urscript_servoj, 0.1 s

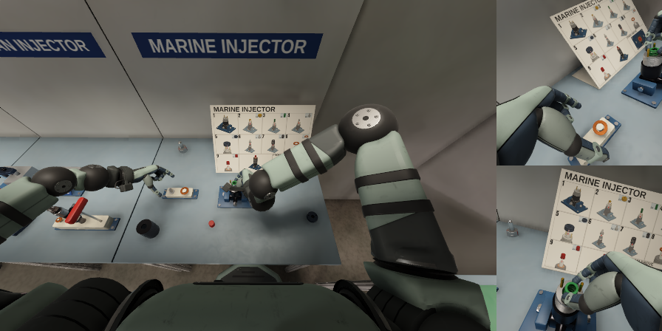R joints 108 5 58 122 55 50 50, 441 49 126, 16 56 -81, 96 -27 0, 10, tips 13 23 105, 13 53 105, 6 38 52, -8 36 47. L joints 130 87 38 114 36 -14 -68, 429 300 137, -13 -45 -88, -96 28 0, 48, tips 13 4 104, 13 -77 107, 6 -37 62, -8 -34 55. Torso joints 774. Base. Head 0 54. Camera 127 2 677, 58 0 -82, 0 -100 0
servoj([1.8785, 0.0874, 1.0107, 2.1343, 0.9622, 0.8712, 0.8701]) # right
rq_move(223) # right
set_thumb([0.013, 0.023, 0.105]) # right
set_index([0.013, 0.053, 0.105]) # right
set_middle([0.006, 0.038, 0.052]) # right
set_ring([-0.008, 0.036, 0.047]) # right
servoj([2.2738, 1.5207, 0.6552, 1.9818, 0.6261, -0.2391, -1.1802]) # left
rq_move(102) # left
set_thumb([0.013, 0.004, 0.104]) # left
set_index([0.013, -0.077, 0.107]) # left
set_middle([0.006, -0.037, 0.062]) # left
set_ring([-0.008, -0.034, 0.055]) # left
set_torso([0.774])
set_base([0.000, 0.000, 0.0000])
set_head([0.0015, 0.9504])

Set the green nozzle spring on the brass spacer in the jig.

servoj([1.9071, 0.1673, 0.9846, 2.2080, 0.8960, 0.8957, 0.7903]) # right
rq_move(221) # right
set_thumb([0.013, 0.022, 0.105]) # right
set_index([0.013, 0.054, 0.105]) # right
servoj([2.2175, 1.5474, 0.6135, 1.9447, 0.5078, -0.2025, -1.1320]) # left
rq_move(140) # left
set_thumb([0.013, -0.007, 0.104]) # left
set_index([0.013, -0.072, 0.105]) # left
